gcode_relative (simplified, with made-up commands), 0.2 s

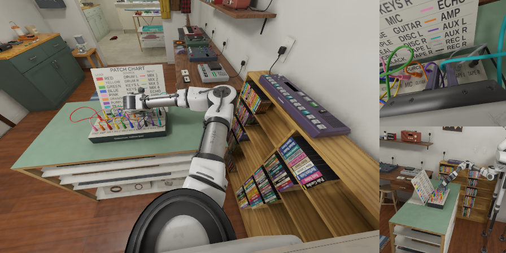R 839 178 861, 66 1 -75, 1 -100 0, 17. Base. Camera 248 -10 1357, 66 -8 -75, -12 -99 0

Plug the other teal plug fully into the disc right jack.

G4 P0
